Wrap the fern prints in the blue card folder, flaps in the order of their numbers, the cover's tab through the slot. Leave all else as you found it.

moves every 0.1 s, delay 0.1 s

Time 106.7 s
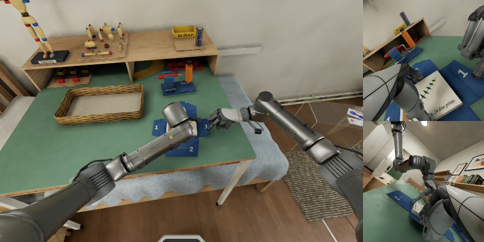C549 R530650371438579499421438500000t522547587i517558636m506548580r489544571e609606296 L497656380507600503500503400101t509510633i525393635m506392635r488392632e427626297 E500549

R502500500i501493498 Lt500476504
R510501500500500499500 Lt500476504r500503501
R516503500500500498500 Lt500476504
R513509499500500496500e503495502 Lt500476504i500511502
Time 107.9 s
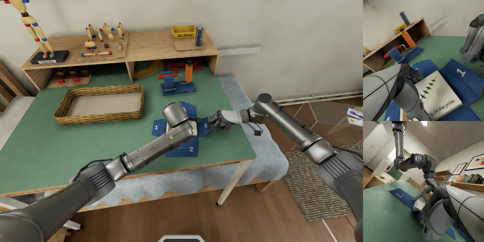C549 R531653371438579499421438500000t522547587i519550634m506548580r489544571e607607296 L497656380507600503500503400101t509510633i525393635m506392634r488392632e427626297 E500549

R480489499500500500500 Lt500476504
R478489499500500497500i499504501e499493507 Lt500476504r500503501
R476490500500500494500 Lt500476504
R473496500500500493500 Lt500476504
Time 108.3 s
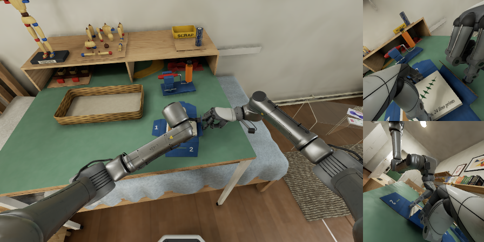C549 R521648371438578499422438500000t522547587i519549634m506548580r489544571e606606298 L497656380507600503500503400101t509510633i525393635m506392634r488392632e427626297 E500549

R473502500500501494500 Lt500476504r500502500
R478504499500501496500i499505502 Lt500476504
R484504499501500497500 Lt500476504
R489506500501500497500i499505502 Lt500476504
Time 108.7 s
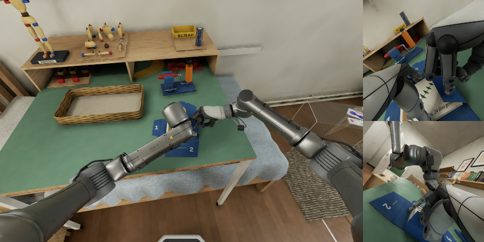C549 R511648371445583499417445500000t522547587i519550634m506548580r489544571e604605302 L497656380507600503500503400101t509510633i525393635m507392634r488392632e428626297 E500549

R492507500500500498500 Lt500476504m500507501r500503501
R494509499 Lt500476504
R496509499i500501500 Lt500476504
R497507499500500499500 Lt500476504r500502500
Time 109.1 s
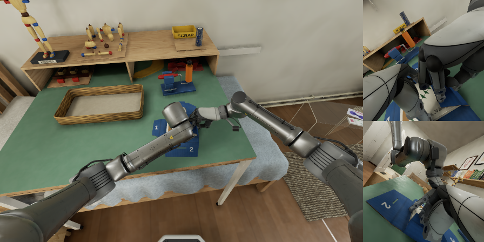C549 R507651372447585499415447500000t522547587i518553635m506548580r489544571e601606303 L497656380507600503500503400101t509510633i525393635m507392635r488392632e428626297 E500549

R499505500500500498500 Lt500476504
R503502500500500497500i499504501 Lt500476504
R508501499500500497500e505494502 Lt500476504
R510501499500500497500i499504501e506494501 Lt500476504r500503501
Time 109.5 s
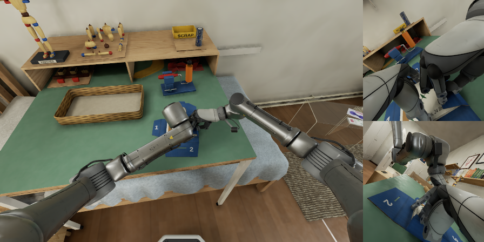C549 R507653372449586499414449500000t522547587i518552635m506548580r489544571e600606303 L497656380507600503500503400101t509510633i525393635m507392635r488391632e428626297 E500549

R509502500500500497500i500500499e504495501 Lt500476504
R503505500500500495500 Lt500476504
R499507500500500494500i501497499 Lt500476504r500502500
R500507500i501496499 Lt500476504
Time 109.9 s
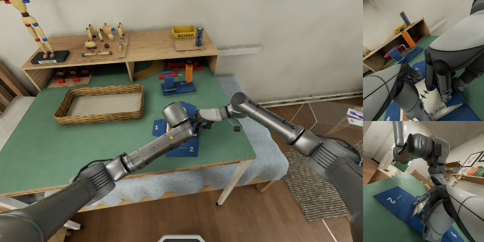C549 R510653372453588499412453500000t522547587i518556636m506548580r489544571e602603304 L497656380507600503500503400101t509510633i525393635m507392635r488392632e428626297 E500549

Ri501496499 Lt500477504
Ri500495498 Lt500477504
Lt500477504r500503501
Ri501493498 Lt500485503i500508501m500505500r500502500
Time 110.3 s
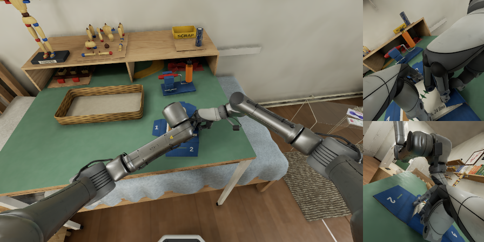C549 R510653372455589500411455500000t522547587i518557636m506548580r489544571e603602305 L497656381507600503500503400101t509509633i525392635m507392635r488391632e428626298 E500549

Ri501493497 L499504499t500497501i500502500m500501500r500501500
Ri501493497 L499502499t500501500i500499500m500499500r500499500
Ri501493497 L499500499
Ri501492497 L498493499t500500499i500499500m500499500r500499500
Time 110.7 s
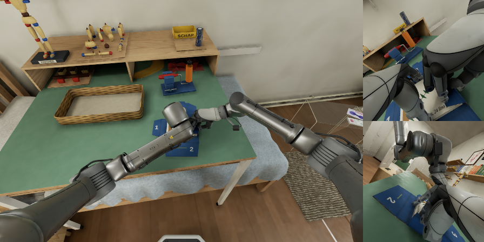C549 R510653372455589499411455500000t522547587i518557636m506548580r489544571e603602305 L497656380507600503500503400103t509511633i525391635m507391635r488391631e428626297 E500549

Ri502491497 L495478498501502500500t500501499m500499500r500499500e492494507
Ri502490497 L491468498501505500500t500504497i500497500m500496500r500496499
Ri502489497 L487476498502511501500t499506497i500492497m500492498r500493497
L483488497503516501500i500494497r500493497
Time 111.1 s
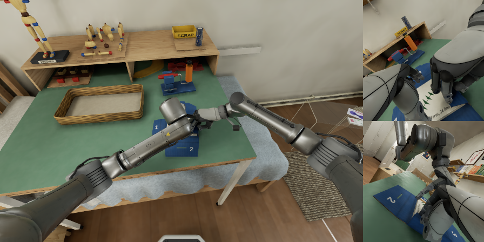C549 R510653372455589499411455500000t522547587i518557636m506548580r489544571e603602305 L495647380507600504497504400103t509512632i525389635m507389635r488389631e424624299 E500549

L480494496503518500500t500502499
Ri502487495 L479495497503518500500t500499501i500495498
Ri502486495 L479495497503518501500i500494497
L478495497502518501500
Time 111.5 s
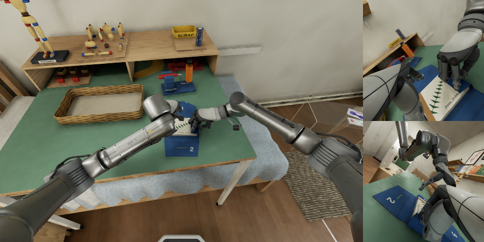C549 R510653372455589499411455500000t522547587i519555636m506548580r489544571e603602305 L488644378507599507471509405103t508516630i525387634m507382633r488382628e410621298 E500549

R502508499 L479495496502518500500
Ri502486495 L479496496503518500500
L479497496503518500500
Ri502486494 L480498496503518499500
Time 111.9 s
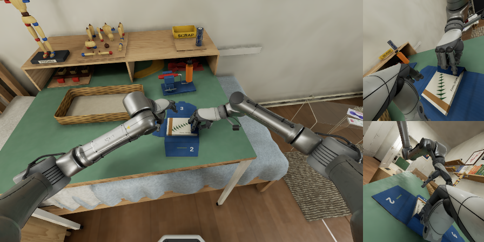C549 R510653372455589499411455500000t522547587i519553635m506548580r489544571e603602305 L478642377508599510446512417103t508515631i525385634m507382633r488382628e395615296 E500549

L482499496503517496500
L484500496503516494500
Ri502486494 L486500496503516493500
Ri502485494 L486501497503517492500
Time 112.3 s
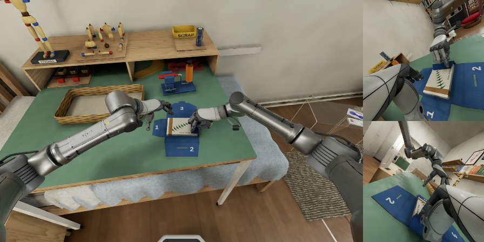C549 R510653372455589499411455500000t522547587i519553635m506548580r489544571e603602305 L470641375515598512427519434103t508515631i525385634m507382633r488382628e382607293 E500549

L485501497503517492500
L485502497503516492500
R504509497500500499500 L485501497503516492500
L486501497503516492500
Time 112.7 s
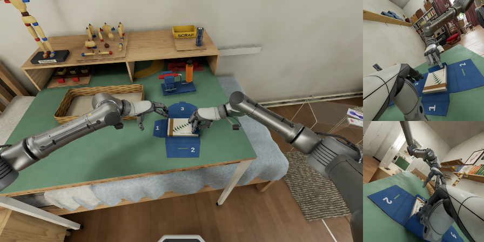C549 R510653372455589500411455500000t522547587i526549634m506548580r489544571e603602305 L464642373530595512416532456103t508515631i525385634m507382633r488382628e372597291 E500549

Ri495490495 L486501497503516492500
R504509497 L487501496503516492500
L488501496503517492500
L489501497502515493500
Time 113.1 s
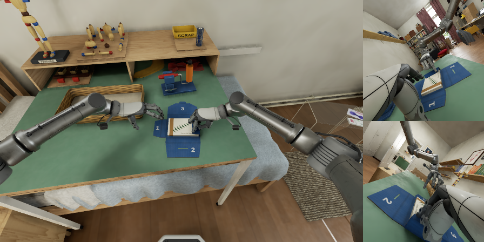C549 R510653372455589500411455500000t522547587i525548633m506548580r489544571e603602305 L458642372543590509413544479103t508515631i525385634m507382633r488382628e371596291 E500549

Ri496491496 L495501498501508496500
L500501499
L502500499499501501500
hold
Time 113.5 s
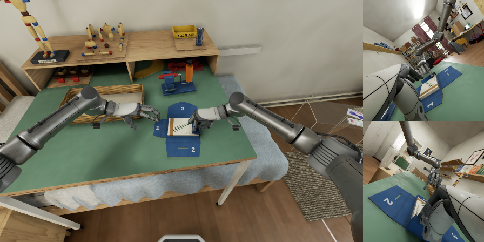C549 R510653372456590500410456500000t522547587i519548633m506548580r489544571e603602305 L455642371550586505414551492103t508515631i525385634m507382633r488382628e373599292 E500549

Ri501491496
Ri501492496
L501500500
Ri500495498 L502500501
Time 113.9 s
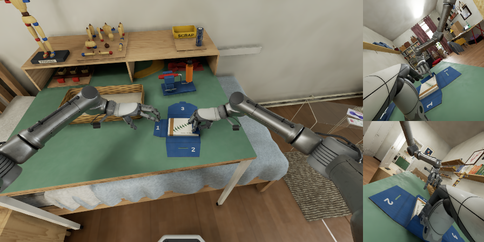C549 R510653372456590499410456500000t522547587i519548633m506548580r489544571e603602305 L455642371550587504414550492103t508515631i525385634m507382633r488382628e373599292 E500549

Ri499496498 L504501501
hold
Ri500494497
Ri500493496
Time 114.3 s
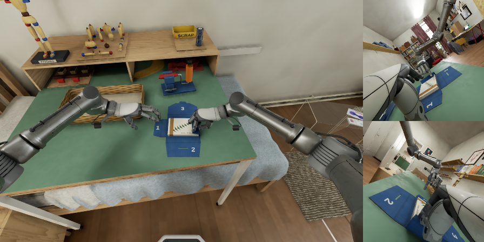C549 R510653372456590499410456500000t522547587i519549633m506548580r489544571e603602305 L456642371550587504414550492103t508515631i525385634m507382633r488382628e374599292 E500549

Ri500493497
Ri500494497 Lt500498500i500494497
Ri500495497 Lt503478506i501489495m499494500r500498500
Ri499496498 Lt509441505i503472484m499479496r499489497
Lt515411490i504467477m499471491r496478490
Ri499497498 Lt518407469i503471476m499467484r494473485
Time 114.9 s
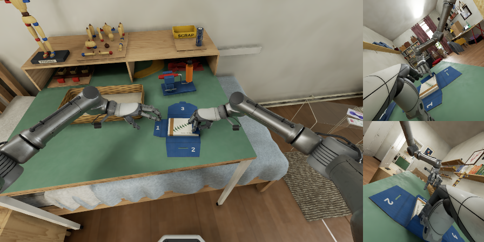C549 R510653372456590499410456500000t522547587i519549633m506548580r489544571e603602305 L456642371550587504414550492102t511493637i526375630m506374632r488378628e374599292 E500549

Ri498498499 Lt514434464i502484485m499476485r494479486
Ri498499499 Lt508467475i501493492m499484487r496487489
Ri497500499 Lt502491492i500499499r499495495
R503508500i497501499 Lt500502500i494519516m499514510r500503502
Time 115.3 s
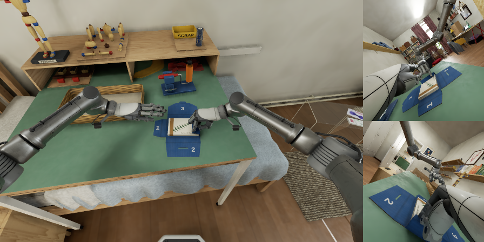C549 R510653372456590499410456500000t522547587i519549634m506548580r489544571e603602305 L456642371550587504414550492041t529402608i529348609m505340616r482351613e374599292 E500549

Lt497517499i490553530m499564523r502535519
Ri496502500 Lt495536492i491582526m500605496r505588507
Lt494547485i496579510m502593458r507600464
Ri496503500 Lt496534483i500549500m504551451r506567444
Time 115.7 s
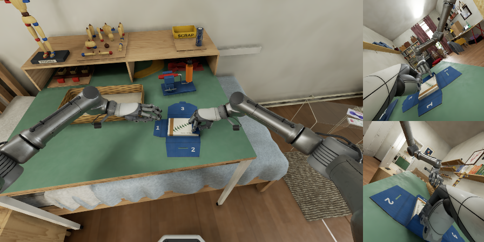C549 R510653372456590499410456500000t522547587i519551634m506548580r489544571e603602305 L456642371550587504414550492000t527414605i519394636m503402634r483390629e374599293 E500549

Ri496503500 Lt499515485i501522497m502513472r503521460
Ri495504500 Lt500506493m500503492r501502488
Ri495504500 Lt500503497i500504499m500500494r500500495
Ri495504500 L501504500t500502498i500504499
